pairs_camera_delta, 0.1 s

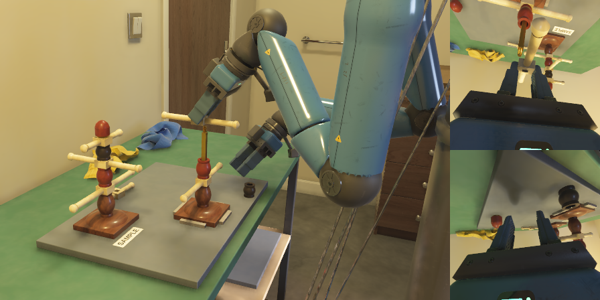R 38 46 1161, -69 72 -2, 35 31 -88, 42. L -53 -75 912, -59 68 43, -33 29 -90, 27. Base. Camera 480, 4 -95 -32

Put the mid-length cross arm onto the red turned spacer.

R: position x=+0 y=+0 z=+0 | L: position x=+10 y=-3 z=+9 rotation rx=-0.1 ry=+0.4 rz=+0.0 grip=-27 | base forward=+0 left=+0 turn_left=+0.0
